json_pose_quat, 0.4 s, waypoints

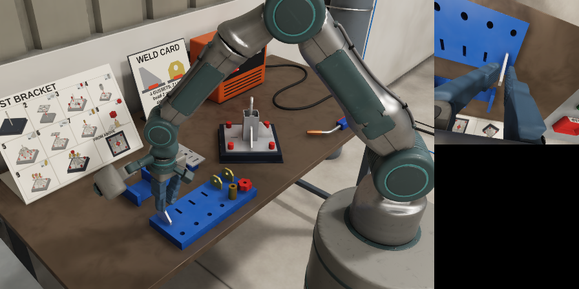R 374 417 907, 9 3 -100, -29 96 0, 14. Base. Camera -409 708 1640, 72 -42 -55, -49 -87 1
{"arm": {"position": [0.374, 0.417, 0.907], "rotation": [0.048, -0.148, 0.988, 0.008], "gripper": 0.014}, "base": [0.000, 0.000, 0.000]}

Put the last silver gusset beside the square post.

{"arm": {"position": [0.375, 0.413, 0.860]}}
